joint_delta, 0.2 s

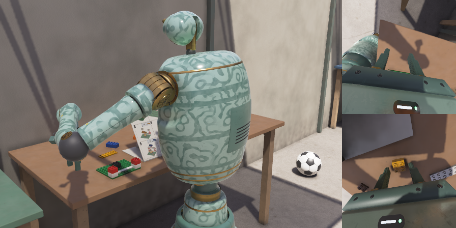R joints 53 80 -75 86 105 -71 -46, 380 -546 31, -1 1 -100, 95 -32 -1, 51. L joints 41 58 -42 114 106 -121 -17, 416 324 111, -1 1 -100, 98 -18 -1, 51. Torso joints 317. Base. Camera -646 1155 692, 55 -78 -28, -82 -57 -1

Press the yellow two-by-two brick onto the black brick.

R491489497487493514493500 B500500500
